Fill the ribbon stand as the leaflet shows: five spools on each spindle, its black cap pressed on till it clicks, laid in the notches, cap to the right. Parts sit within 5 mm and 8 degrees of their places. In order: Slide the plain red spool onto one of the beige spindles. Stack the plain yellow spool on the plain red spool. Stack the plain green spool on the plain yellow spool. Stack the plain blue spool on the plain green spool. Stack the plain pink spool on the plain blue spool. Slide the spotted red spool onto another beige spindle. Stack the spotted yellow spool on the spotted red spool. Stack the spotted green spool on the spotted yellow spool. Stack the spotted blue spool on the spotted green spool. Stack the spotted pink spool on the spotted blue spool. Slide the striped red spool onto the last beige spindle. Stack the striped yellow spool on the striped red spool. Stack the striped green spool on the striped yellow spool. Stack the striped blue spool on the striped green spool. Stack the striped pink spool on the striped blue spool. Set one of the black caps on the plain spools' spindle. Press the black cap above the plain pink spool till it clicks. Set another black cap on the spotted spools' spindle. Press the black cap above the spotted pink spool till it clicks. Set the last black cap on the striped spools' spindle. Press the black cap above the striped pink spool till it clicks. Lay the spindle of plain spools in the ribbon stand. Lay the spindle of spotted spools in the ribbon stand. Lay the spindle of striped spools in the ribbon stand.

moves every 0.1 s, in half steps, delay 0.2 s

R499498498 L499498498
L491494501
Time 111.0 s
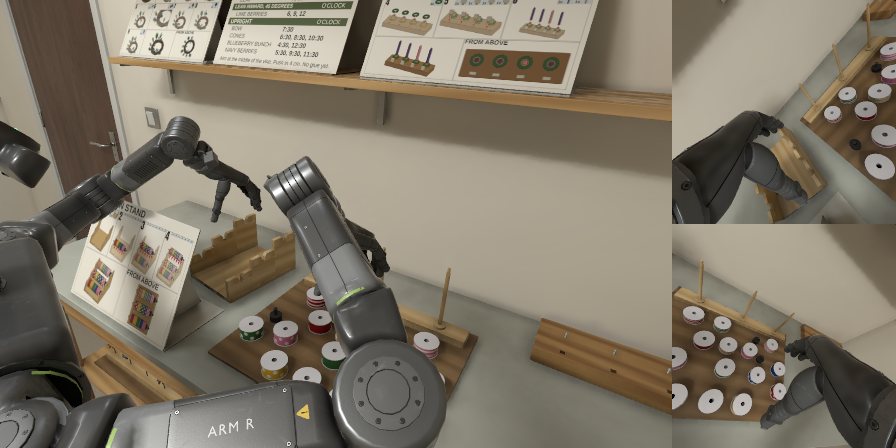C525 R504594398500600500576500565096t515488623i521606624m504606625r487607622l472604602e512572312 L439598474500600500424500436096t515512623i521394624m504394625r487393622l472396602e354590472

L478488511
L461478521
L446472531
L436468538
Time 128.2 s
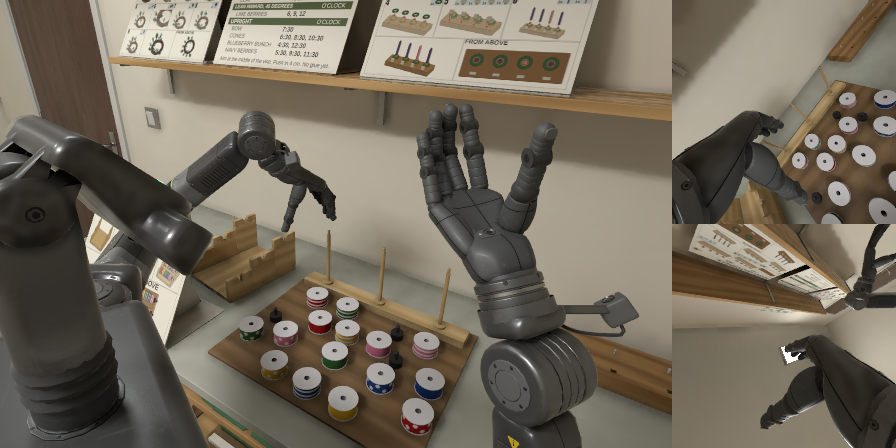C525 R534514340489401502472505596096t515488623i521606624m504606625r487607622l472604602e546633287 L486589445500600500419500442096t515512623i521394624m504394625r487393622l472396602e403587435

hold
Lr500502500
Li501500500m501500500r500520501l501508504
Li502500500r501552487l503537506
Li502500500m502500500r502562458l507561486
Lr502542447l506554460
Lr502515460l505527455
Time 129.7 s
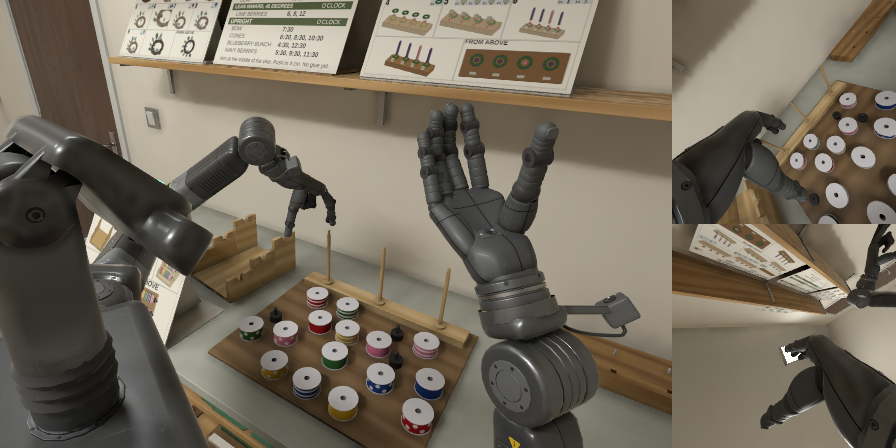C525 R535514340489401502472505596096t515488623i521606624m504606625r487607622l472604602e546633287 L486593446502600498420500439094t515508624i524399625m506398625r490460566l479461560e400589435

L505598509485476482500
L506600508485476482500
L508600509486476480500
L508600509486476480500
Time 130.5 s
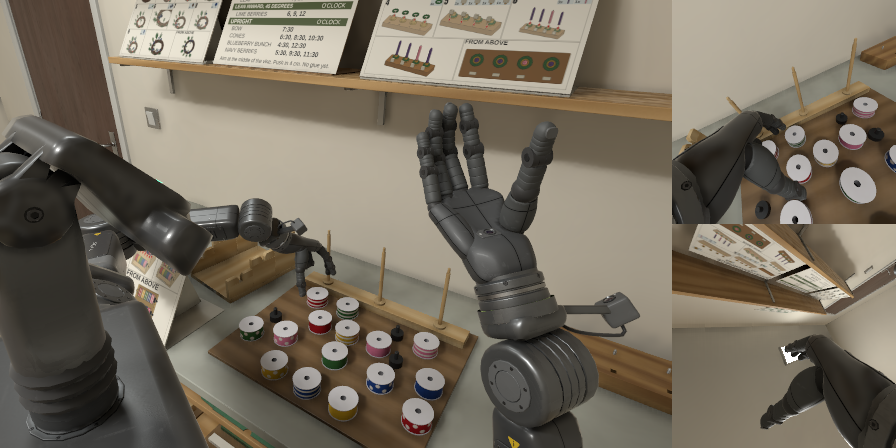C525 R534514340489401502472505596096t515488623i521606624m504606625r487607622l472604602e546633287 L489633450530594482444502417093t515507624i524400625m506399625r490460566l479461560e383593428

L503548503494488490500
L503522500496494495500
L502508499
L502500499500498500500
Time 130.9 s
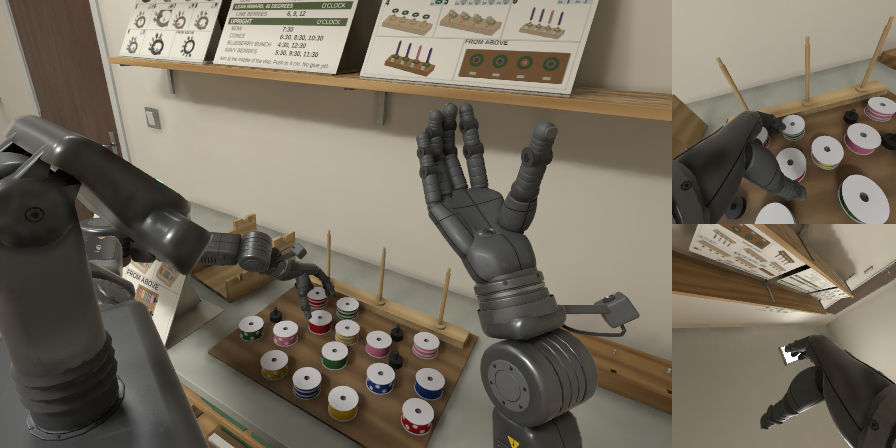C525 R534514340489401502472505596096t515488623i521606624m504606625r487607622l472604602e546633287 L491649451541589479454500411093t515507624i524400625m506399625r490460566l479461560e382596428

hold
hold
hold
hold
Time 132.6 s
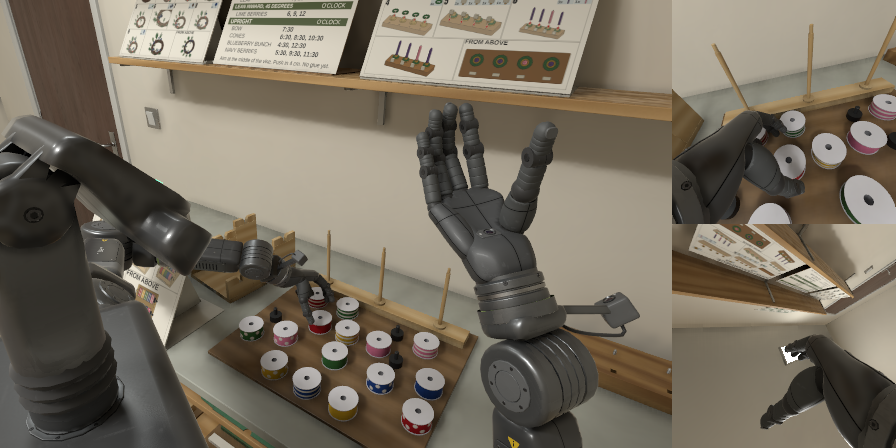C525 R534514340489401502472505596096t515488623i521606624m504606625r487607622l472604602e546633287 L491653451542588479456500410076t516498624i524408625m506407625r490460566l479461560e383598428

L500524497t500494500i500505500m500506500e504502502
L500510497t500496500i500504500m500505500
Lt500495500m500502500
Lt500483498i499509499m500508498r500500497l500500498
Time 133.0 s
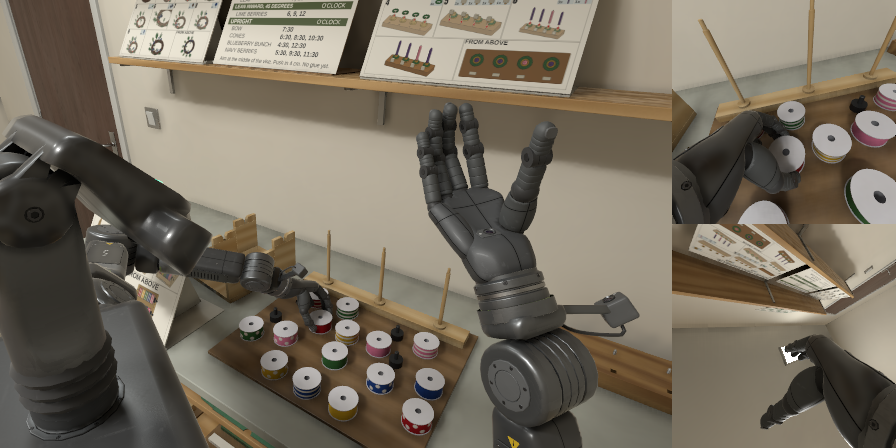C525 R534514340489401502472505596096t515488623i521606624m504606625r487607622l472604602e546633287 L491661451542588479456500410055t515488624i524418625m506418625r490460566l479461560e384600428

Lt501472495i498514498m500513497l501500497
Lt501474495r500500497
L500496500t501476496r500500497l501499497
L499478498500496500500t501479496m500511498r500500497
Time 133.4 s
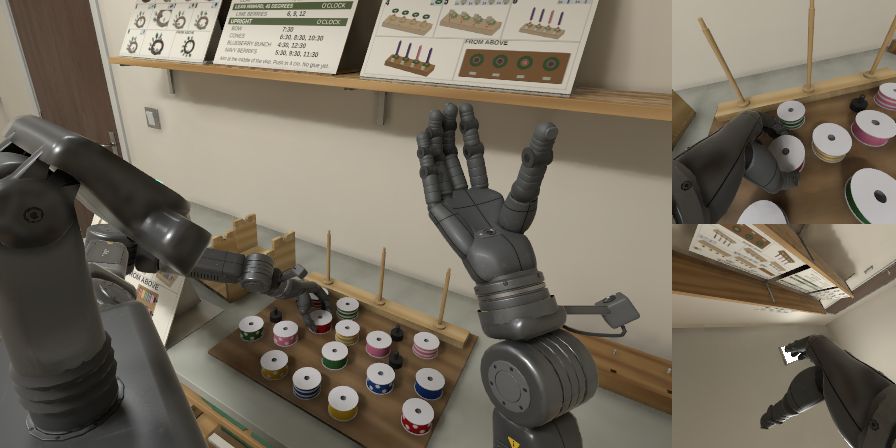C525 R534514340489401502472505596096t515488623i521606624m504606625r487607622l472604602e546633287 L491661451542588479456500410052t515486624i524420625m506419625r490460564l479461558e384600428

L502454499500492500500t500481497i499511499m500510498r500500497l500500498
L515424496503488500500t501484498i499509499m500508499r500500497l500500498
L532408494501484502500t501485498i499508499l500500498
L557410493501482502500t501486498m500507499r500499497l500499498
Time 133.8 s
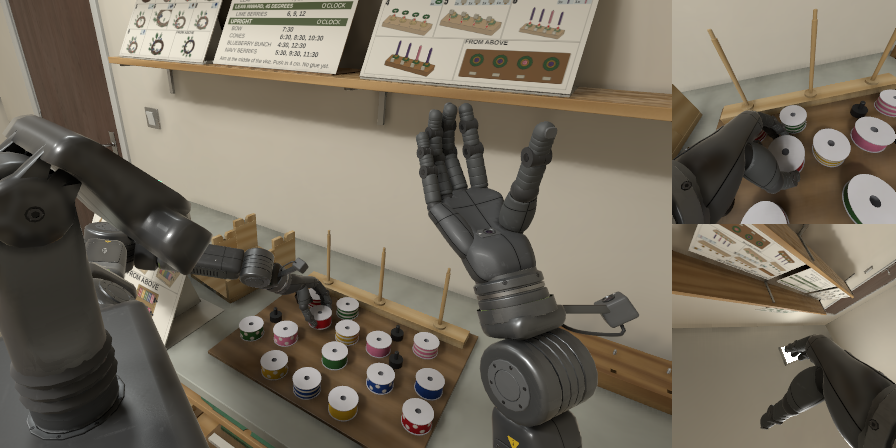C525 R534514340489401502472505596096t515488623i521606624m504606625r487607622l472604602e546633287 L491655452543588481459500409052t515486624i524420625m506419625r490460560l479460555e383599428

L577426492501482502500t501487499i499507500l500499498
L591434493500482500500t501488499m500506499l500499498
L593438492498482501500r499499499
L593436492500480503500e625514515
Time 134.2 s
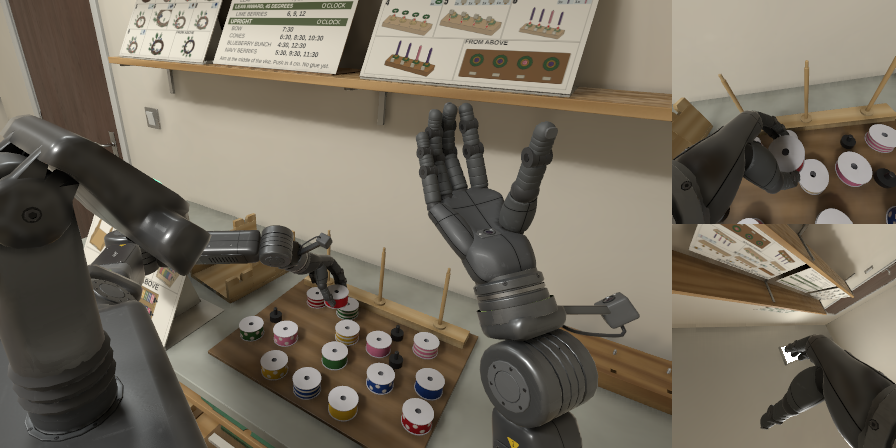C525 R534514340489401502472505596096t515488623i521606624m504606625r487607622l472604602e546633287 L503639451544589487471500404053t515487624i524420625m506419625r490459557l478459552e393603431

L592436491501480502500r499499499
L592436491503482500500r500498499
L590436492501482502500
L590434492501480502500
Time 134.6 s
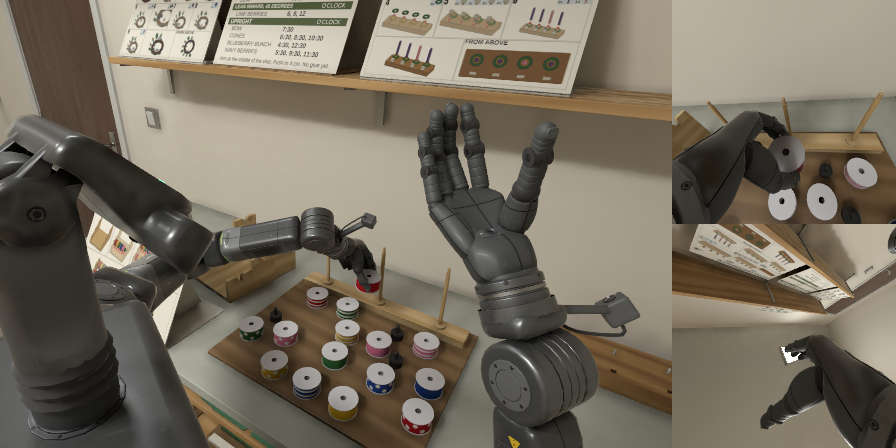C525 R535514340490401502472504596096t515488623i521606624m504606625r487607622l472604602e546633287 L522627450545589492484499401053t515487624i524420626m506419625r490458556l478459551e418607434

L590438492501480502500
L593444489503482500500
L592454491503482500500
L574476492502486499500e584464466
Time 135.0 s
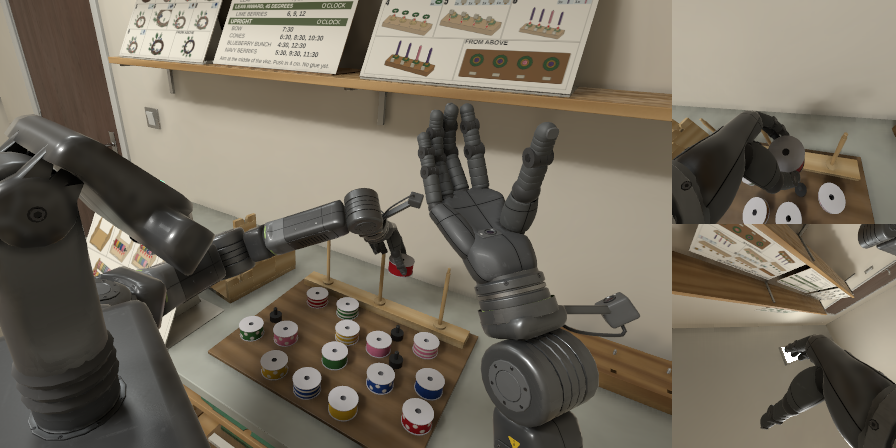C525 R535514340490401502472504596096t515488623i521606624m504606625r487607622l472604602e546633287 L541614449544590498497499400053t515487624i524420626m506419625r490457556l478459551e443603431

L553492494500490500500e555478472
L524502498
L506500498502498499500
L497498500
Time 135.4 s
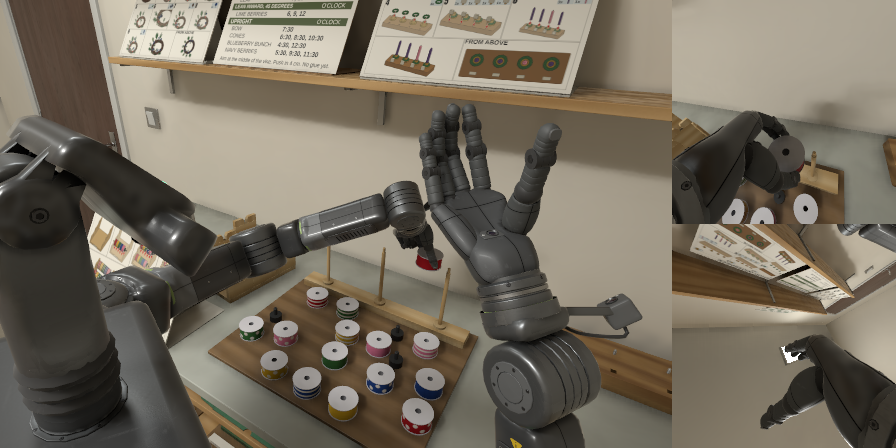C525 R535514340490401502472504596096t515488623i521606624m504606625r487607622l472604602e546633287 L555611448543590502506500400053t515487624i524420626m506419625r490457556l478459551e460596424

hold
hold
hold
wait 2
L496498498
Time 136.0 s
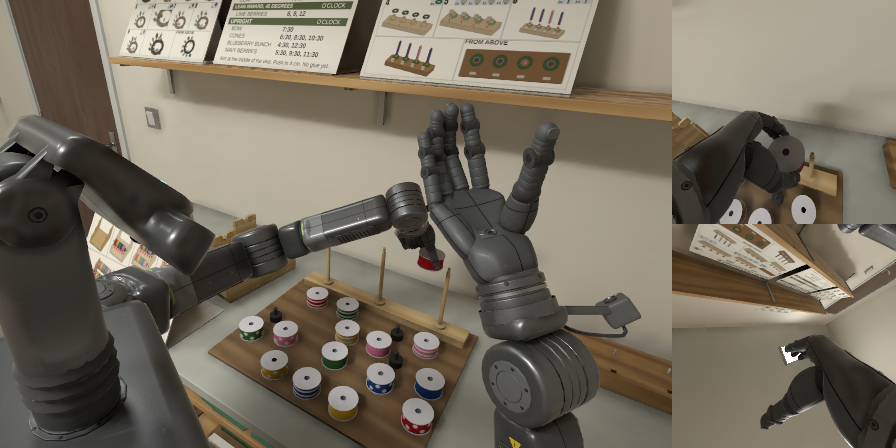C525 R535514340489401502472505596096t515488623i521606624m504606625r487607622l472604602e546633287 L556611448544590503507500400053t515487624i524420626m506419625r490457556l478459551e462596423

hold
L499498498
hold
hold
hold
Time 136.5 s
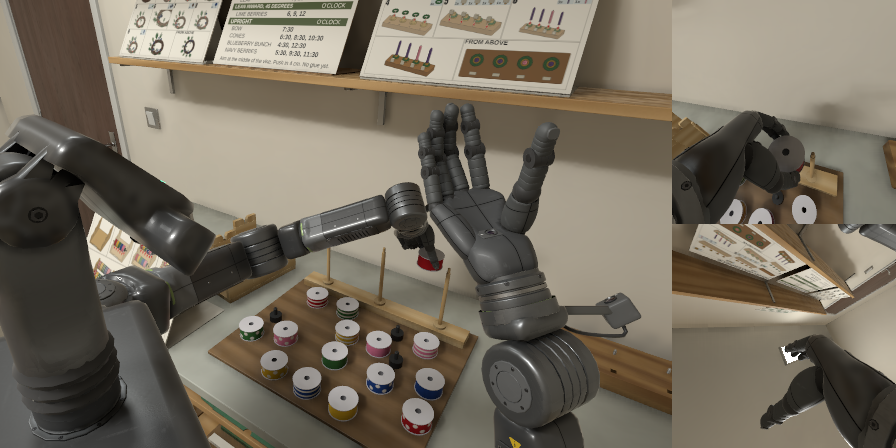C525 R535514340489401502472505596096t515488623i521606624m504606625r487607622l472604602e546633287 L555611448544590503507500400053t515487624i524420626m506419625r490457556l478459551e461596424

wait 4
L514498498500500497500
L533498498499500496500
L547498497499500496500
L549498496500500494500
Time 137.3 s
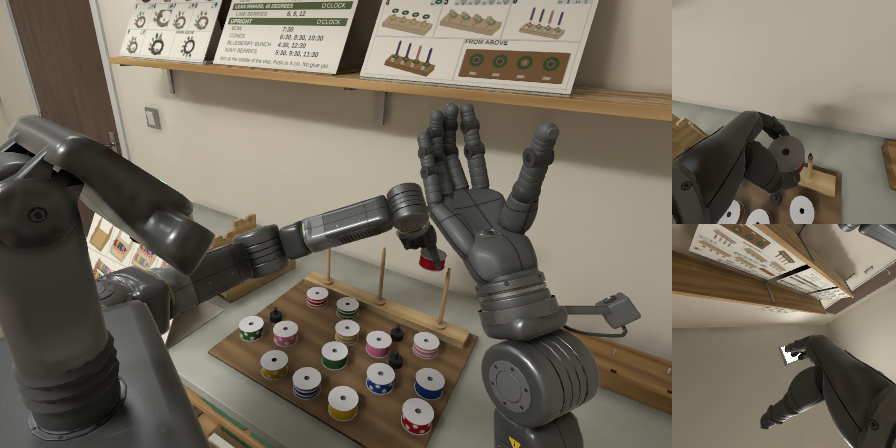C525 R535514340489401502472505596096t515488623i521606624m504606625r487607622l472604602e546633287 L557611448545589503506500400053t515487624i524420626m506419625r490457556l478459551e462596423

L536500496
L520502499
L507504499
L500508497
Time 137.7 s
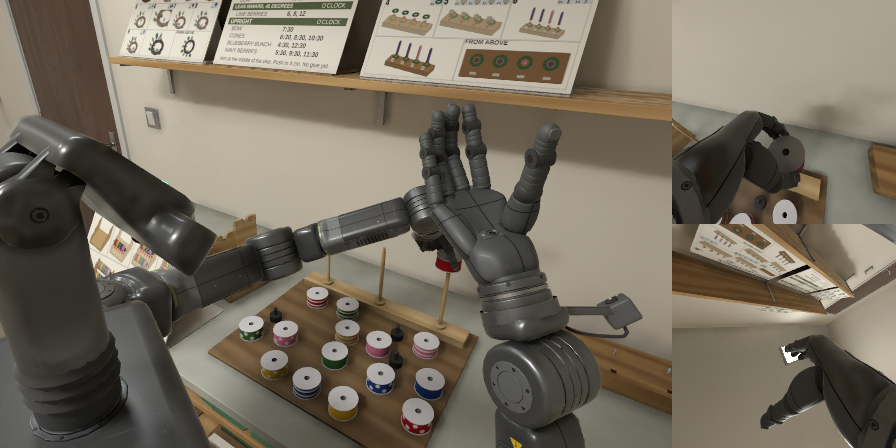C525 R535514340490401502472504596096t515488623i521606624m504606625r487607622l472604602e546633287 L566611448547588503506500400053t515487624i524420626m506419625r490457556l478459551e469595418

L499514498
L497520500
L499524498
L497522500
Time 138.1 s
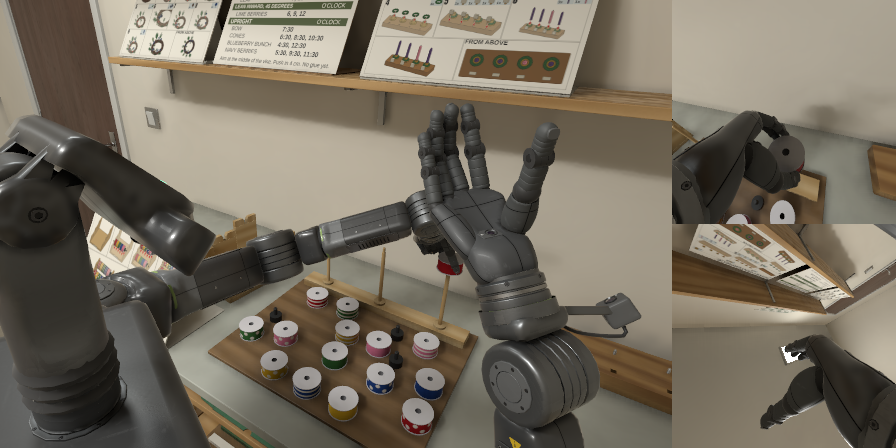C525 R535514340489401502472504596096t515488623i521606624m504606625r487607622l472604602e546633287 L567614448547588503507500400053t515487624i524420626m506419625r490457556l478459551e470595417

L499512498
hold
hold
L497496497
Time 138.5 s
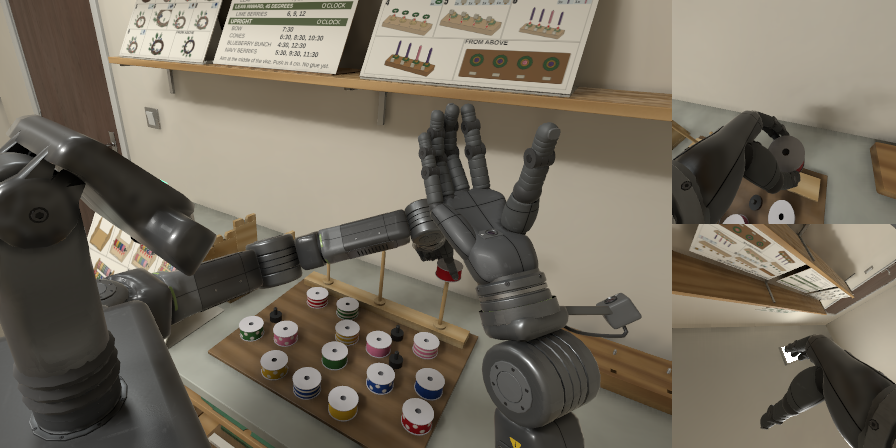C525 R535514340490401502472505596096t515488623i521606624m504606625r487607622l472604602e546633287 L567618448547588503507500400053t515487624i524420626m506419625r490457556l478459551e469598418

hold
L497506500
L497526500
L499550498
L499572498e492532499
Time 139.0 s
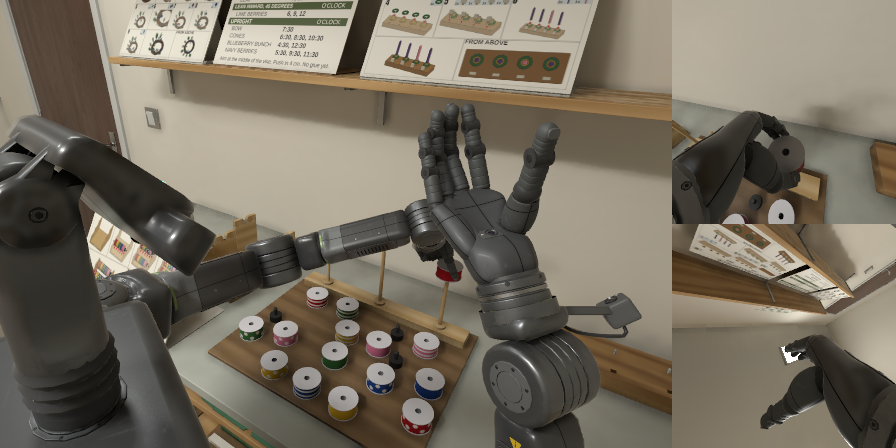C525 R535514340489401502472504596096t515488623i521606624m504606625r487607622l472604602e546633287 L567618448547588503506500400053t515487624i524420626m506419625r490457556l478459551e469598418

L499586498e490538498
L497592500e490542495
L497592500e492542491
L499586498
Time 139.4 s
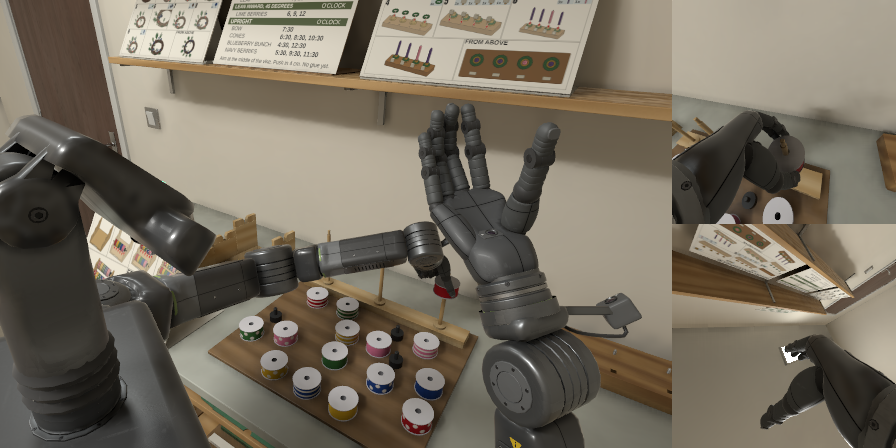C525 R535514340490401502472505596096t515488623i521606624m504606625r487607622l472604602e546633287 L567632448547588503506500400053t515487624i524420626m506419625r490457556l478459551e468605417

L497572497
L497550497
L499526498
L499510498
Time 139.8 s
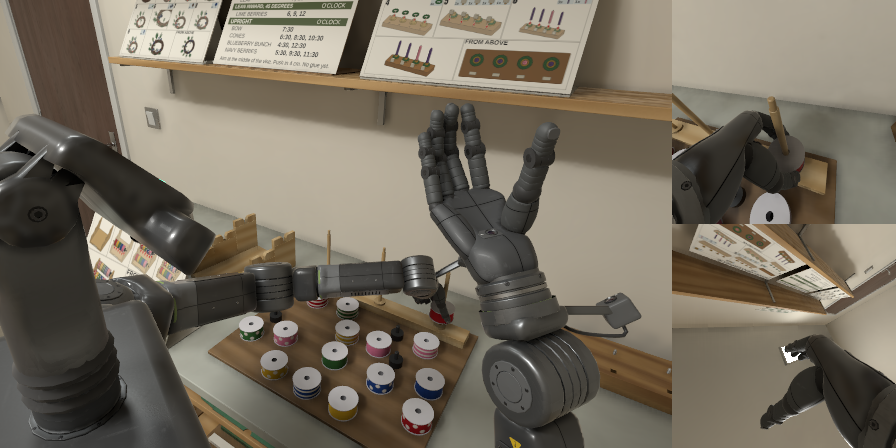C525 R535514340490401502472505596096t515488623i521606624m504606625r487607622l472604602e546633287 L567650448547588503506500400053t515487624i524420626m506419625r490457556l478459551e466613415

L499500498
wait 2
L499498498t500494500i500503500m500503500
L496496498t501500500i500501500m500501500
L483480499t500501500i500499500m500499500
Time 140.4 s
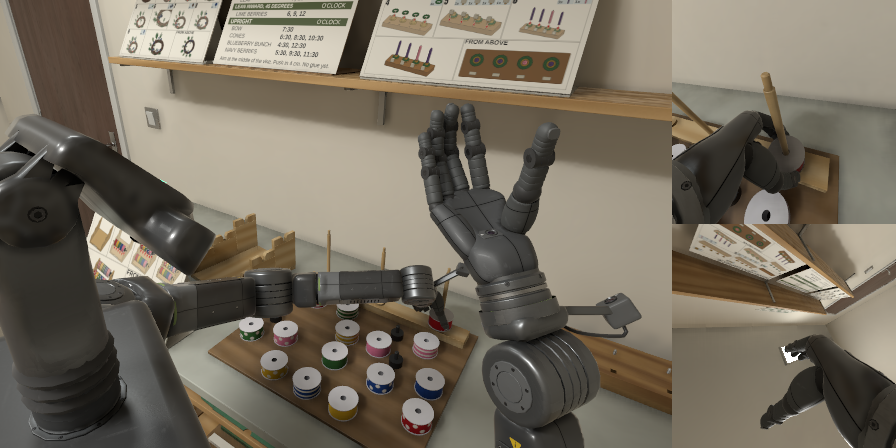C525 R535514340489401502472504596096t515488623i521606624m504606625r487607622l472604602e546633287 L567654448547588503506500400053t515487624i524420626m506419625r490457556l478459551e466614415

L466458497t500501500i500498500m500498500
L446432496t500501500i500497500m500497500
L431416496500502500500t500502500i500498500m500497500e441476548
L426408497500514500500t500508500i500492500m500492500r500502503l500501501
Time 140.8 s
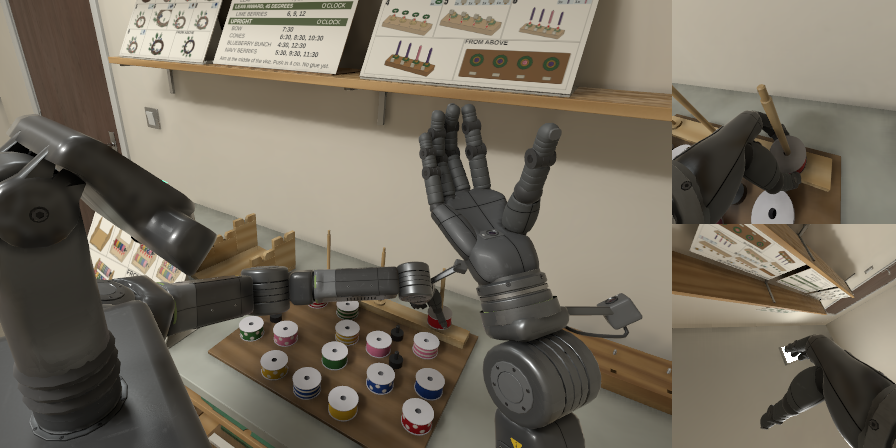C525 R535514340490401502472504596096t515488623i521606624m504606625r487607622l472604602e546633287 L564650448547588503506500400057t515490625i524418626m506418625r490457556l478459551e463614417

L429410500498526501500t500512500i500487500m500487500r500503504l501502505
L432412500498536501500t500515500i499487500m500485500r500502507l500501504
L433412499500540500500i500490500m500490500l500501503
L431414493500542500500r500501503l500500502
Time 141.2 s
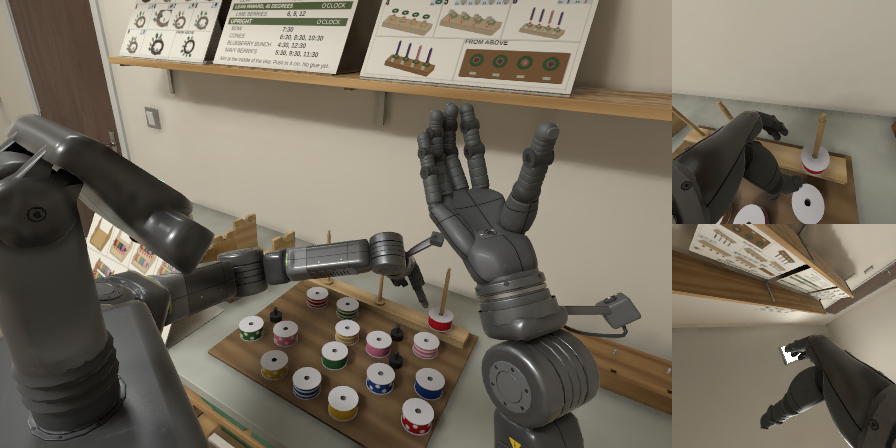C525 R534514340489401502472505596096t515488623i521606624m504606625r487607622l472604602e546633287 L550633447548588499498500400072t515496625i524410626m506409626r490459558l478460553e449609427

L429420487500542500500r500500502e418464527
L424432472500542500500r500500502l501500502
L423448458500542500500r500500502
L426476440498542501500r500500502l500500502
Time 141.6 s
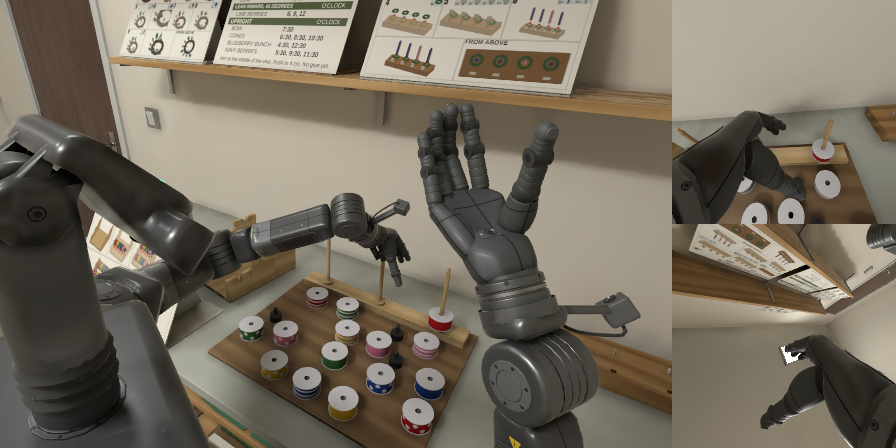C525 R535514340489401502472505596096t515488623i521606624m504606625r487607622l472604602e546633287 L536617446545588486470500404093t515507625i524400626m506400626r490460564l478460557e433603433

L434506428498542501500
L447534419498542501500i500500499
L460550419500542500500l501500501
L470560418500542500500
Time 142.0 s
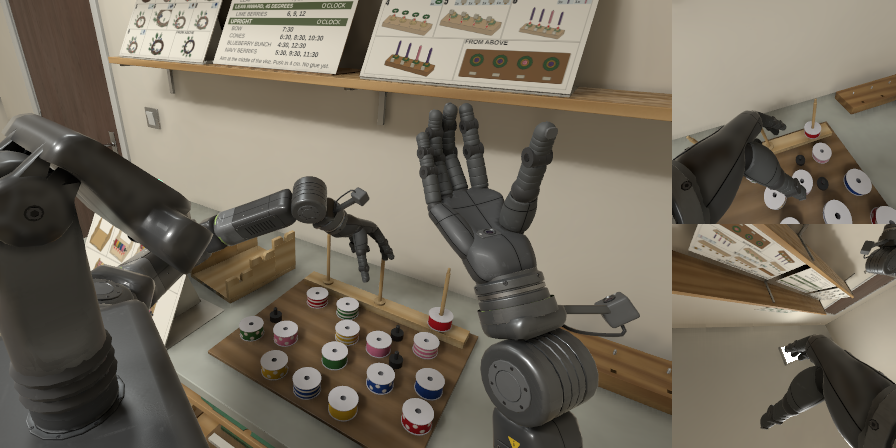C525 R534514340489401502472505596096t515488623i521606624m504606625r487607622l472604602e546633287 L521611435539588474444500417092t515507625i524400626m506399626r490460566l478460559e416601435

L475566421498542501500
L478570422498542501500
L479572423500540500500e475512492
L479570423500540500500
